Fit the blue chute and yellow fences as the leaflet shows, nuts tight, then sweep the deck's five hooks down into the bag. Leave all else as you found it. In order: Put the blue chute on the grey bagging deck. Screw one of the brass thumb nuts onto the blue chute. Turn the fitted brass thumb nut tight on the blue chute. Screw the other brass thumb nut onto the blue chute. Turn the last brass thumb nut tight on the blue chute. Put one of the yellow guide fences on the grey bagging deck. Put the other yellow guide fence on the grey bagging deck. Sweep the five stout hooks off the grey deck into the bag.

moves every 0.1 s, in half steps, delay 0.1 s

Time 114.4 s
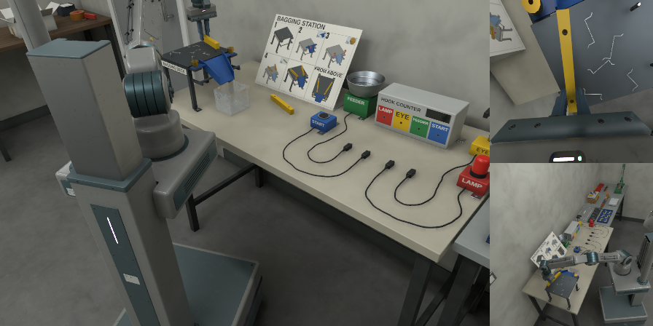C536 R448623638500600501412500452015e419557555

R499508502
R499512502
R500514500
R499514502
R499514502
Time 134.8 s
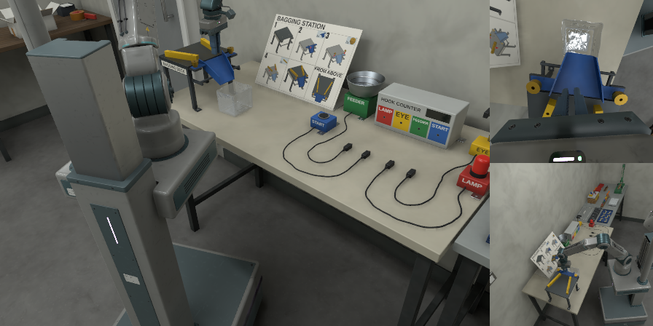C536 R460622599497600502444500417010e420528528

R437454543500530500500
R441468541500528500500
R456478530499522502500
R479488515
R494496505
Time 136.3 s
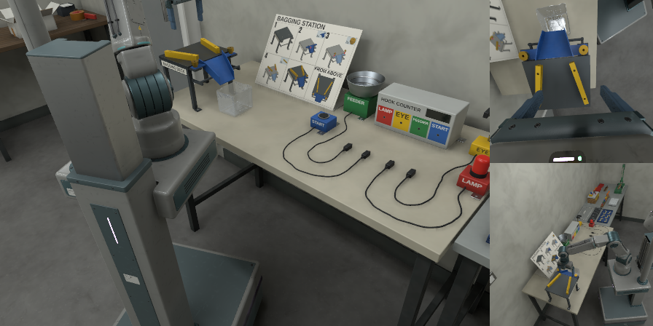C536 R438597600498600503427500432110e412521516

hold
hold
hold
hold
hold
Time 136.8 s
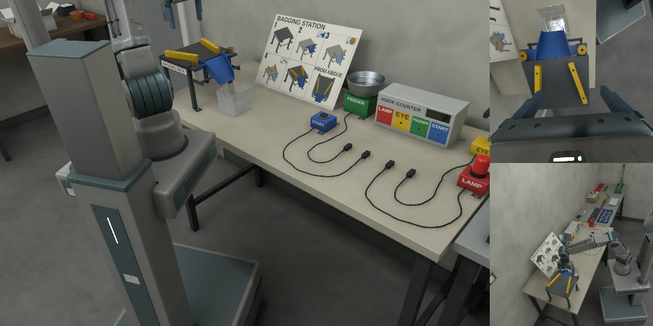C536 R438597600498600503427500432110e412521516

hold
hold
hold
hold
hold
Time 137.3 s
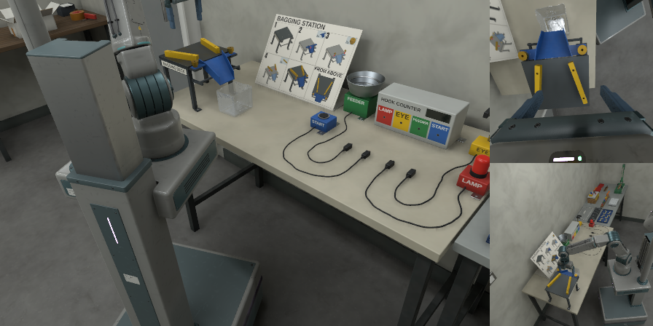C536 R438597600498600503427500432110e412521516

done
